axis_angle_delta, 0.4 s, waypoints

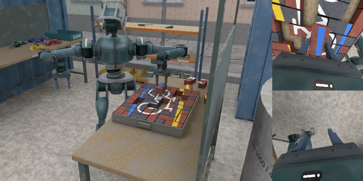R 407 -360 170, -1 0 -100, 0 -100 0, 68. L 397 318 155, 0 0 -100, -51 -86 0, 52. Base. Camera 1922 -5 811, -91 9 -41, 10 100 0

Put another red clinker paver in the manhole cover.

right position: 0.0 0.0 0.0; rotation: 0.95 -0.29 -0.08 0.1
left position: 5.1 -15.6 -1.1; rotation: -0.05 -0.03 1.00 0.5; gripper: 4.1
base: 0.0 0.0 0.0
